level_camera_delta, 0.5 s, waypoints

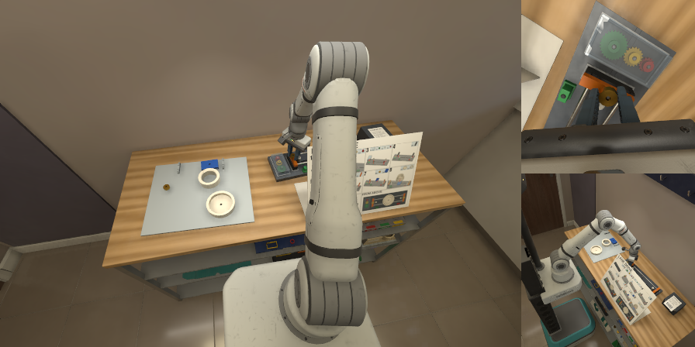R 142 687 645, 0 100 1, -75 0 66, 24. Base. Head -9 52. Camera 763, 0 78 62, 100 0 0

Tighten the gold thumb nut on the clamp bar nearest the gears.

R501499500501627501489 B500500500 E499500
